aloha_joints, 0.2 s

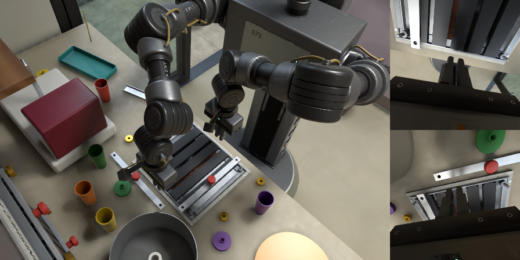R joints 112 -5 -120 66 -69 32 -12, 601 -32 62, 0 0 -100, -12 -99 0, 8. L joints 121 -3 -107 122 -58 17 29, 354 -3 61, 0 0 -100, -12 -99 0, 8. Torso joints 629. Base. Camera 855 281 886, -46 -35 -82, -64 77 3
[2.117, -0.056, -1.861, 2.128, -1.014, 0.302, 0.498, 0.08, 1.951, -0.089, -2.099, 1.150, -1.205, 0.566, -0.211, 0.08, 0.629, 0.000, 0.000, 0.000]

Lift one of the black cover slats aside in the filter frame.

[2.101, -0.059, -1.872, 2.127, -1.014, 0.285, 0.498, 0.08, 1.936, -0.088, -2.101, 1.149, -1.197, 0.554, -0.210, 0.08, 0.629, 0.000, 0.000, 0.000]
